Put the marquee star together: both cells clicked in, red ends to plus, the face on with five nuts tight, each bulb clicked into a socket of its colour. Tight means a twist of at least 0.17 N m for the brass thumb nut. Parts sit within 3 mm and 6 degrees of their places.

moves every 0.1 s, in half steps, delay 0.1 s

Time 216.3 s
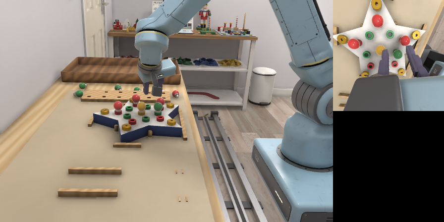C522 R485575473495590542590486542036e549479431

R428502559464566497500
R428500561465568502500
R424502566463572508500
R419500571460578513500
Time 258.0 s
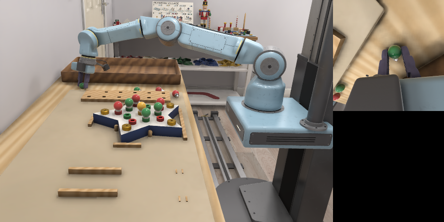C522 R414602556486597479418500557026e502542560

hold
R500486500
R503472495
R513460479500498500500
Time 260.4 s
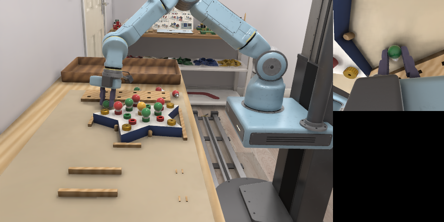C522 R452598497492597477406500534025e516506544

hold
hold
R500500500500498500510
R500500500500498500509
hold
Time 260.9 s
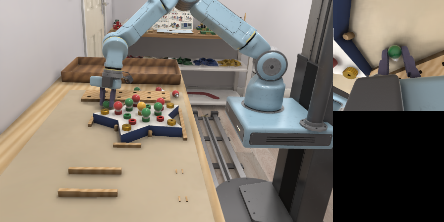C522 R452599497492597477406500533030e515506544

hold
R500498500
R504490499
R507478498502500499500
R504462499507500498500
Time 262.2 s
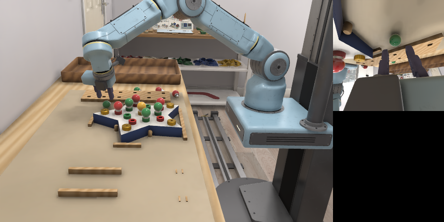C522 R453590496510589544403499524034e515514508

R501498494543494492500
R500498500524496495500
hold
hold
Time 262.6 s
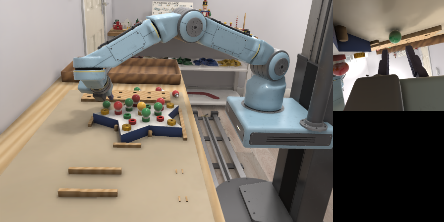C522 R453590495513568572402498520034e515528492

hold
R500508502500506500500
R501514504498514500500
R500524508498514500500
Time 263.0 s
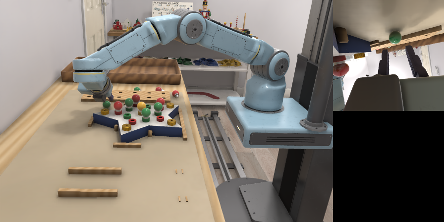C522 R453591495514567573402498521034e515529492

R502526511500510500500
R503528511
R502526509500502500500
R496516507
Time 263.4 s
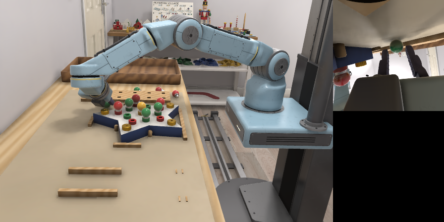C522 R454596497520568571404499529034e512533493

R493506504500500502466
R495502503
hold
hold
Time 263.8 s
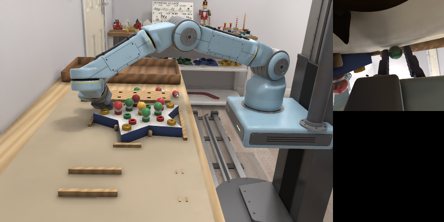C522 R453598498520568571404498529028e512534494

hold
hold
hold
hold
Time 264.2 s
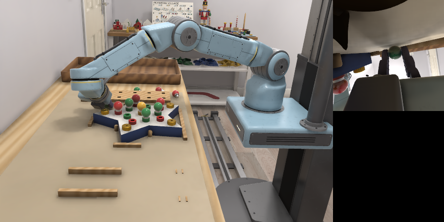C522 R453598498520568571404498529026e512534494

R500486500
R500468500
R500438498498500500500e510466509
R504418493494496501500
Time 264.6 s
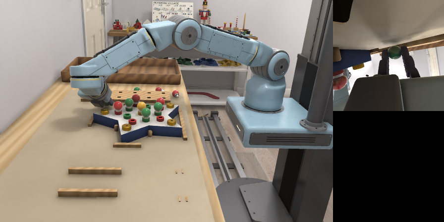C522 R453595498520568571404498529025e512533494

R513416480478486505500
R523428464461476509500
R531452450446468510500
R535480439438464508500
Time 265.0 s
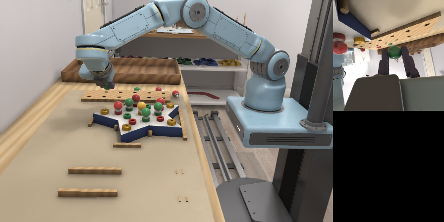C522 R455578494511579561402499519025e519514499

R539496433433460504500
R545498424422456500500
R551500418413454493500
R549502415413452485500
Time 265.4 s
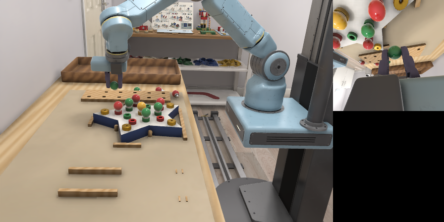C522 R464575480496599516401498489025e526496517

R546504421421456479500e458534605
R535514439439466479500e447556584
R522526462459478484500e452558554
R511532480478488490500
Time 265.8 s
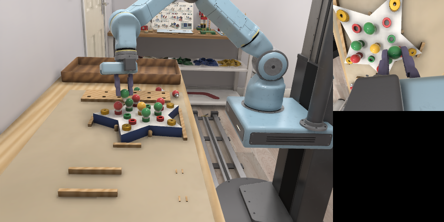C522 R474576463511592463408495460025e520500537

R503532495491496496500
hold
R500506502
hold
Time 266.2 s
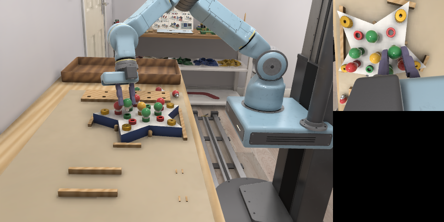C522 R475582461518587454410495456025e515506541

hold
R498504500
R498508500
R500510500
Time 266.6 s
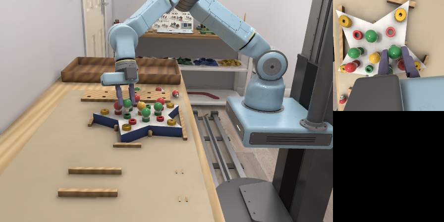C522 R475583461518587454410495456025e515506541

R502512500
R500514500
R500514500
R500516500
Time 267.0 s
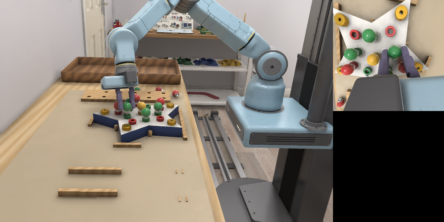C522 R475585461518587454410495456025e514507541

R500518500
R500516500
R500520500
R500522500
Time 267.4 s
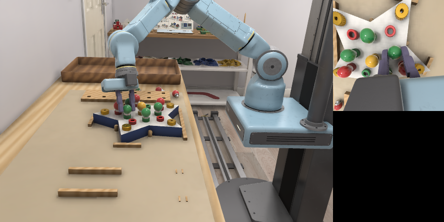C522 R475587461517587453410494456025e514509541

R500524500
R500524500502500499500
hold
hold
R500512500
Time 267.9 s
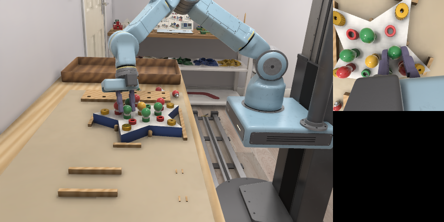C522 R475587461517587453410493456025e513509541

R500504500502500499510
R500502500502500499508
hold
hold
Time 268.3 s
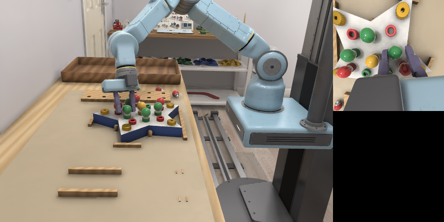C522 R475588461517587454410495456033e513509541

R500498500
R502492500
R504482501
R503460503
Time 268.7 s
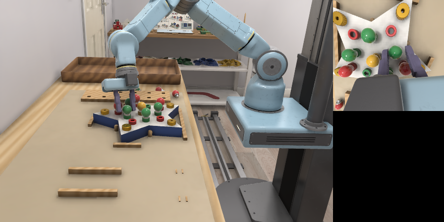C522 R476586461517587454410495456033e514508541

R501444504502502500500
R504448515503504503500
R509466533505506503514
R516484563510512502500
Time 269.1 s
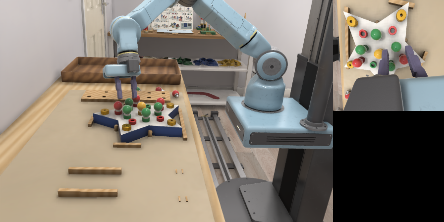C522 R477576464515588455410494458033e518502542

R524496588514516503500
R528500604516518504500
R529500608516520504500
R529500610518522502500
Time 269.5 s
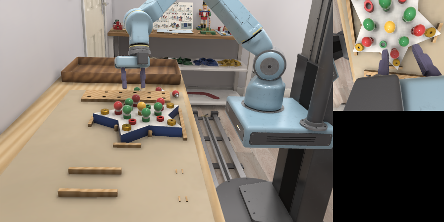C522 R482575483508592463405495469047e529491550

R530500614520522503500
R530500612518522502500
R529500610518520500500
R529500612519522498500
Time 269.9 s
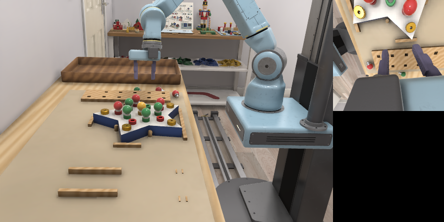C522 R488575508500597475401496485047e543481556

R529500610519522498500
R529500612519522498500
R529506612519520498500
R527524603517520498500
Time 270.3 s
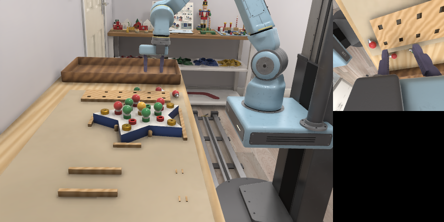C522 R495575532498599488400498501047e555475557

R526546597515518497500
R519570577513514497500
R513580550509510498500
R505566524
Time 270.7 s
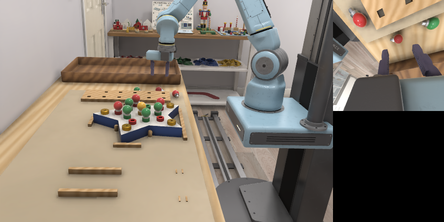C522 R499587551499600499401499514047e556475560

R502540507502502499500
R500518500
hold
hold
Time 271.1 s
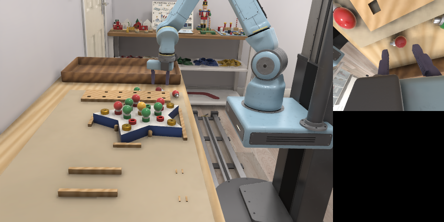C522 R500595553500600500401500515047e549479562

R500506500500492500500
R500516502500486500500
R501524504500488500500
R501528502500492500500
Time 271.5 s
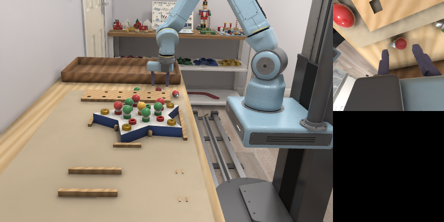C522 R500597553500600500400500509047e548480563

R500530500500494502500
R498528500
R496518499500500500500
R492510500500500500460
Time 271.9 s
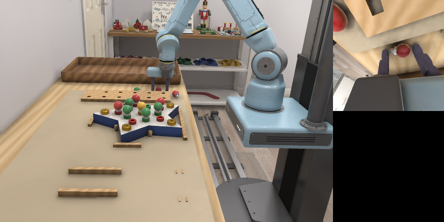C522 R500603553499600500400499506047e543483564

R494502501500500500460
R498500501500500500460
R500500500500500500461
hold
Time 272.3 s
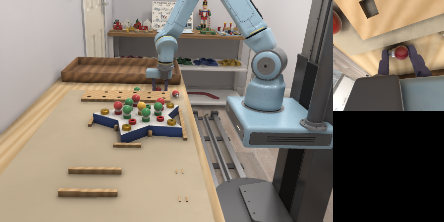C522 R499604553500600500400500506038e542484564

hold
hold
hold
R499486498
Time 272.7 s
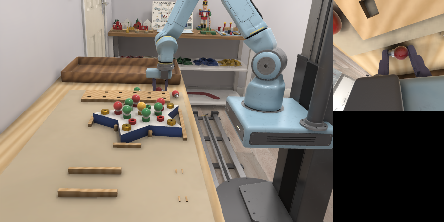C522 R499604553500600500400500506037e542484564

R495472495500504500500
R484452480500512500500
R471442460500520500500
R454452433500532500500
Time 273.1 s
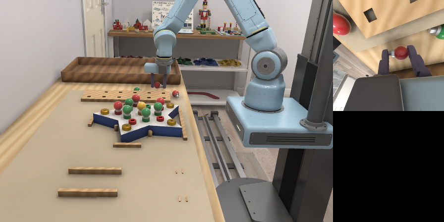C522 R496596550499600500401499512037e545482562

R439472413500542500500
R430490405500546500500
R427498400500550500500
R425500400500550500500
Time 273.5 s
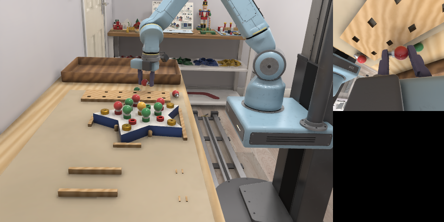C522 R483590531500600500409500542037e540482551

R425502400500550500500
R425506402500550500500e445546437
R423512403500550500500
R429526413500546500500
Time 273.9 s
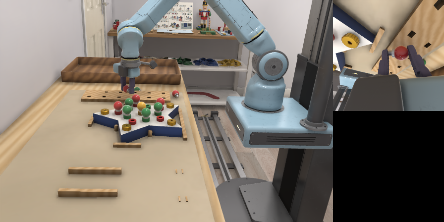C522 R467591509500600500432500573037e529491537

R437538421500540502500
R457530446500528502500
R475514469500518502500
R487504487
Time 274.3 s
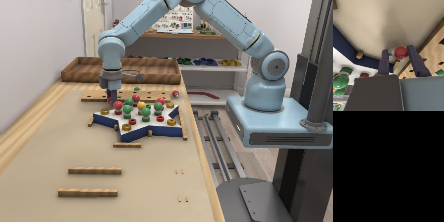C522 R455597495500600500453500588037e519503524

R495506497500502500500
R500508502
R500510500
R500508500
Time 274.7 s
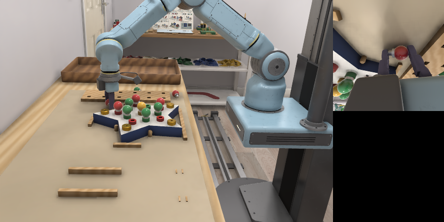C522 R454599494500600500455500589037e517505522

R500504500
hold
R500502500
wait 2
R500500500500500500510
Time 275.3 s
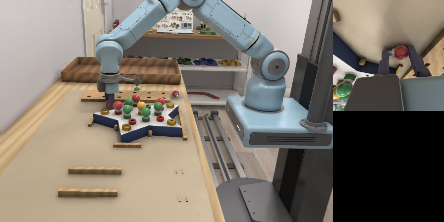C522 R454600494500600500455500589037e517505522

R500500500500500500509
hold
hold
hold
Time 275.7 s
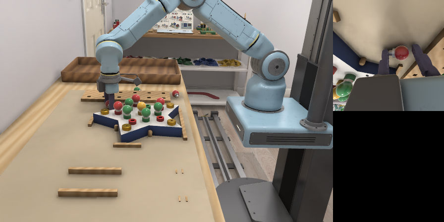C522 R454600494500600500455500589047e517505522

R502492499
R503478495500502498500
R501450494503510495500
R496430499505522489500
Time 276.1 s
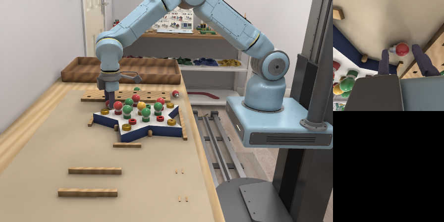C522 R454596493501600500457500590047e518505522

R493436502507542479500
R488458505508560469489
R486478507506572460500
R486490509499582454500
